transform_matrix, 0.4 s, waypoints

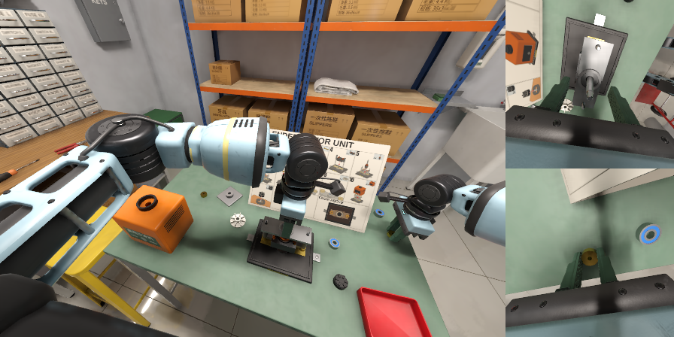R 558 -375 830, 0 1 -100, 99 -11 0, 24. L 453 -25 952, 0 1 -100, -99 10 0, 64. Base. Head 12 40. Camera 187 17 1345, 75 15 -64, 20 -98 0
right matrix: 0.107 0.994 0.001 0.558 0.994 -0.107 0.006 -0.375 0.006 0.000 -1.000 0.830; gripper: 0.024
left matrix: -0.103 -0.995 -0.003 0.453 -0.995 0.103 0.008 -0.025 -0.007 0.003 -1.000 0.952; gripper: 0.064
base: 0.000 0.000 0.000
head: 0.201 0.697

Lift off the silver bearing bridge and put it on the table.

right matrix: 0.106 0.994 0.001 0.558 0.994 -0.106 0.006 -0.374 0.006 0.000 -1.000 0.818; gripper: 0.014
left matrix: -0.103 -0.995 -0.004 0.454 -0.995 0.103 0.008 -0.025 -0.007 0.005 -1.000 0.921
